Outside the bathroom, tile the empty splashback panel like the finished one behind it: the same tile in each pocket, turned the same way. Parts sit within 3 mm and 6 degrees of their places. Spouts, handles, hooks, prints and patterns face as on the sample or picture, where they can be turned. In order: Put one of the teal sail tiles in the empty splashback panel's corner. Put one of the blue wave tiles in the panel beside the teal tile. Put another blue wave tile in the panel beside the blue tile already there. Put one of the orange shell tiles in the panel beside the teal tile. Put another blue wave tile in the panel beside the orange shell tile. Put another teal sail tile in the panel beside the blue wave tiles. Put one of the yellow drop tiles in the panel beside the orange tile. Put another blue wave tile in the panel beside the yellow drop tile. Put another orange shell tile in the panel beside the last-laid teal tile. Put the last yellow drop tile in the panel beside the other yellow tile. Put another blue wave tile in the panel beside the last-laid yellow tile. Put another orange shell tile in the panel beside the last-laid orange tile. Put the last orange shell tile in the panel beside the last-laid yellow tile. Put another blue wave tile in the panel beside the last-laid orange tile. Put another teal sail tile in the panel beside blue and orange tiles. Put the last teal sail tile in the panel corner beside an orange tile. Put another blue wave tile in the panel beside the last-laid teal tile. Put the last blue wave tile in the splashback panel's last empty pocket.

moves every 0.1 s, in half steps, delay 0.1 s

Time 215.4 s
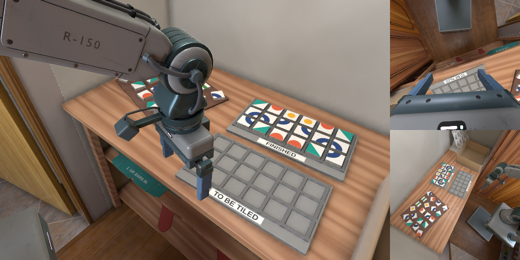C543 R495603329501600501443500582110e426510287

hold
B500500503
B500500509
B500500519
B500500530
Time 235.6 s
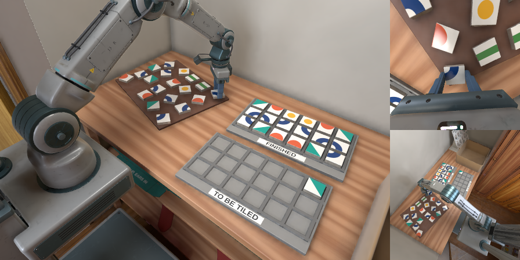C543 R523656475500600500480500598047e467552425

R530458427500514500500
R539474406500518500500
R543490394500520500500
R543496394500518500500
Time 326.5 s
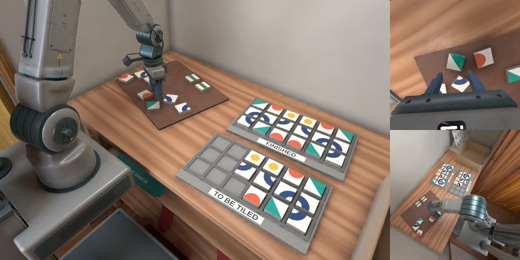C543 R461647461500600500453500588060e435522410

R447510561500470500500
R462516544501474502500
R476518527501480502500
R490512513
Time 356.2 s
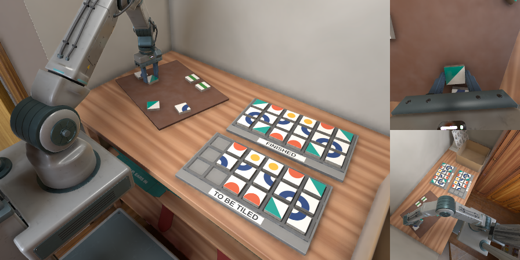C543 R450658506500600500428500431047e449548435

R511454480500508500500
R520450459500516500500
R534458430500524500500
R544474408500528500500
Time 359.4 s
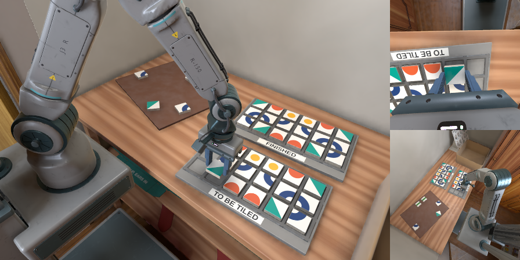C543 R517651372500600500419500558047e464523368

R499518498
R497534499
R497536499
R500524500
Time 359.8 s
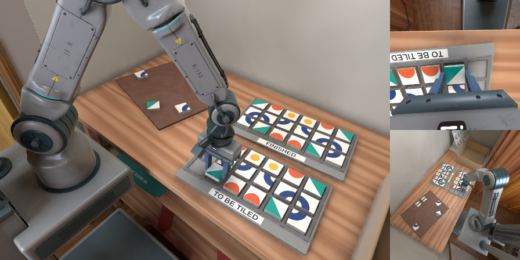C543 R516656372500600500419500558047e466524368

R500514500
R500506500500500500510
R500502500500500500504
R500498500
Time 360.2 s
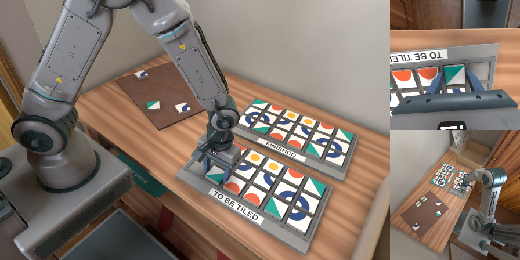C543 R516658372500600500419500558057e469526368

R500484500
R497468503
R485456521500506500500
R472456542500514500500
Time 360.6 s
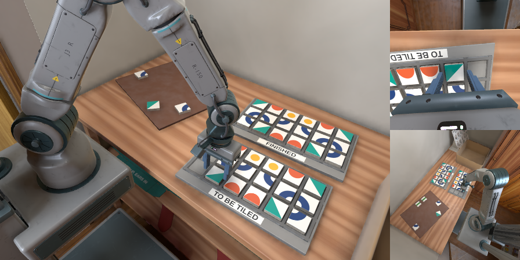C543 R516654372500600500419500559056e467524368

R456466568500520500500
R443478586500522500509
R437490595500522500500
R436496596500524500500
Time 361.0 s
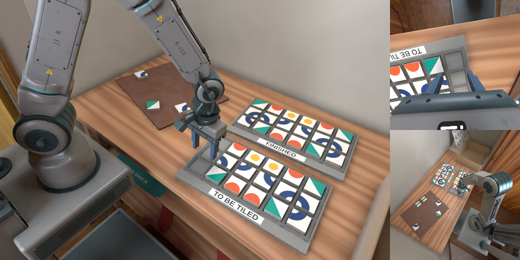C543 R506648388500600500428500570060e456519374

R435500594500524500500
R437498595500524500500
R437498595500524500500
R437498595500524500500
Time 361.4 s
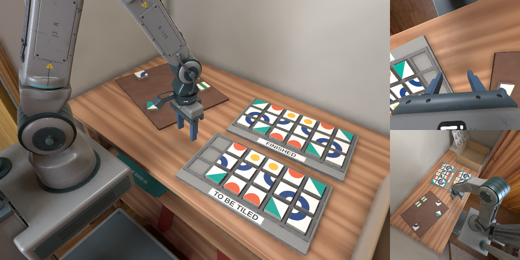C543 R492647407500600500441501581060e449517383

R436500596500524500500
R436500596500524500500
R437500595503522501500
R437498595503522501500
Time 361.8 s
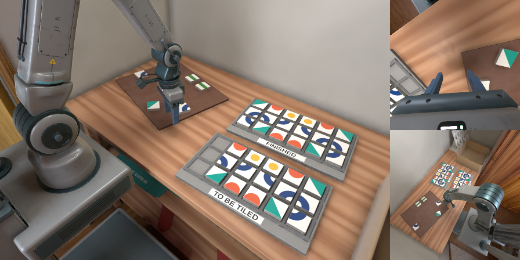C543 R478647428500600499456501590060e442517392

R437500595500524500500
R439502592500524500500
R444506586500524500500
R454510571502524499500
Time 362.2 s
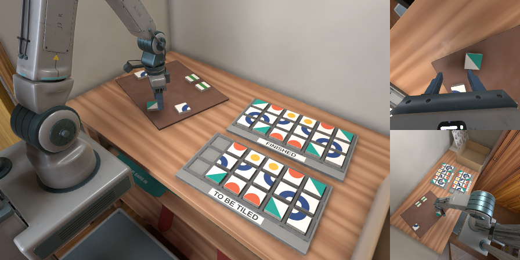C543 R464647449500600500474500597060e435519404

R467516550502520499500
R480518530500514500500
R493512514500508500500
hold
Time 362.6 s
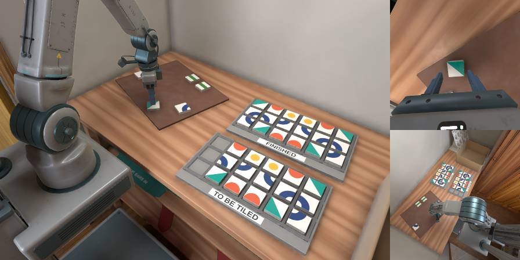C543 R459650457500600499485501599060e434522410

R500500500
hold
R500504500
R500522500
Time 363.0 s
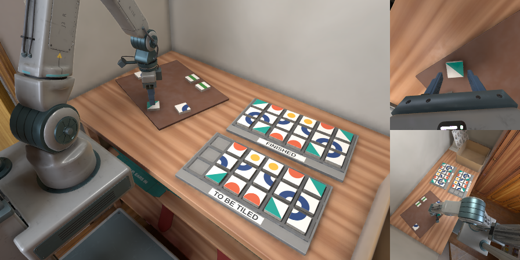C543 R459651457500600500485500599060e434522411

R501540497
R501540497
R500526500
R500514500
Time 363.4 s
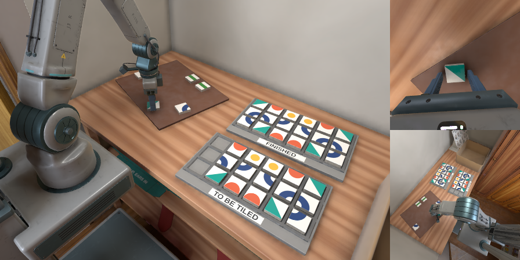C543 R459658457500600500485500599060e436526416

R500506500
R500502500
R500500500500500500460
R500500500500500500460
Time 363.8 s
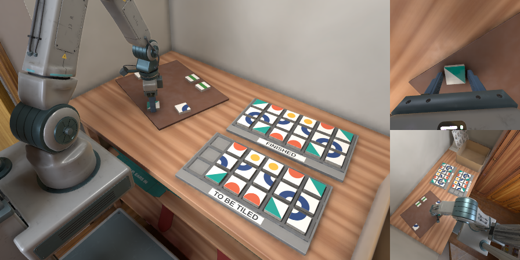C543 R459659457500600500485500599060e436526416

R500500500500500500460
R500500500500500500490
R500498500500500500490
R500486500500500500490
R501472497
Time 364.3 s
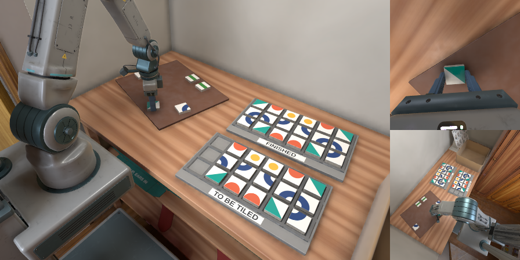C543 R459659457500600500485500599047e436526416

R514456488500506500500
R531450474500514500500
R553458456501522502500
R570472443501524502500
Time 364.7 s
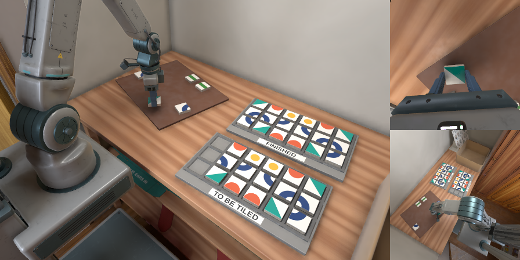C543 R463650453500600500492500600047e435521407

R580486437500526500500
R581494434499526498500
R581500434499526498500
R581500434500524500500
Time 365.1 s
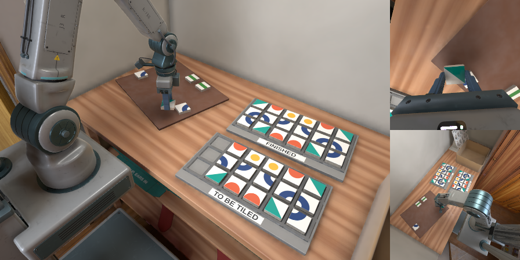C543 R478647442500600500509500600047e440520403

R581500434500524500500
R581498434500526500500e541506479
R581498434500526500500e541508479
R581498434500524500500e541512483
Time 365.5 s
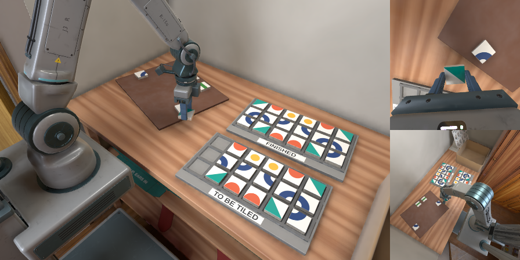C543 R495647428500600500527500596047e448521399

R579502435497524499500e541514485
R578504438499526498500e542516487
R571508442500526500500
R562510451500524500500
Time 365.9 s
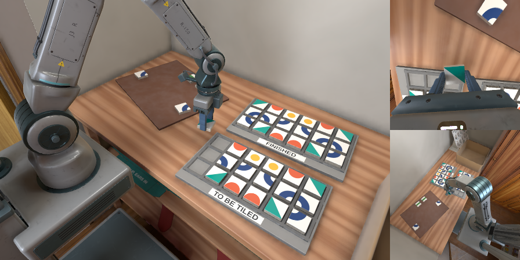C543 R512647415500600500544500590047e457524395

R542514465499520498500
R526516479499516498500
R511510491500510500500
R503504497500504500500
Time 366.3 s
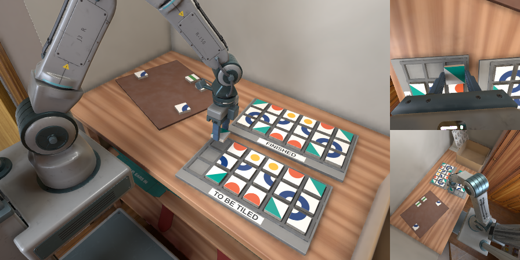C543 R522650407500600500557500582047e463527395

hold
hold
R498520501
R498538501
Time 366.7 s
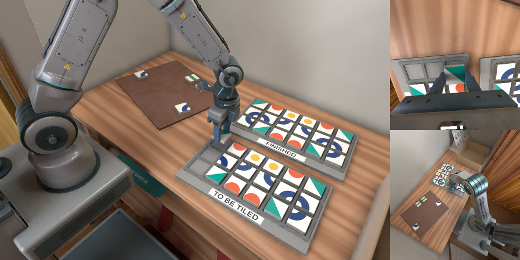C543 R522651406500600500558500581047e464528395

R498540501
R500526500
R500514500
R500506500500500500510
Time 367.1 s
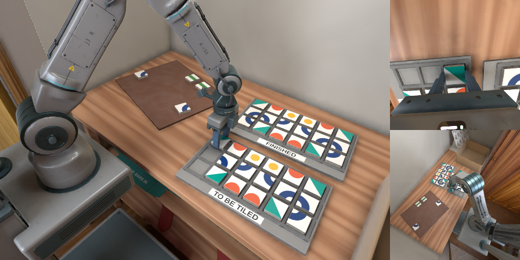C543 R522658406500600500558500581047e468531396

R500502500500500500504
R500500500
R500484500
R497468503500498500500
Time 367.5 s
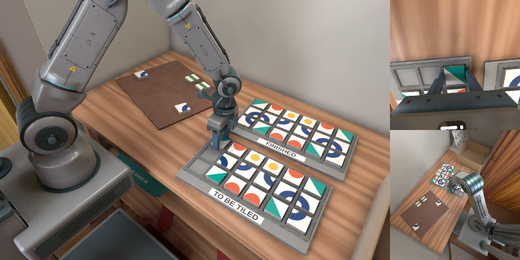C543 R522659406500600500558500581051e468532397

R484456519500492500500
R469454541500486500500
R451464565500478500500
R438480582500474500509
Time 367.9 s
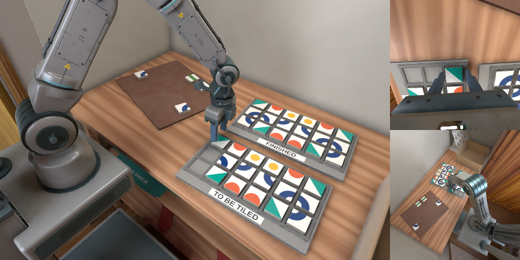C543 R519651410500600500554500584051e462527396

R433492588500474500500
R431496591500474500500
R430498592500474500500
R431498591500474500500
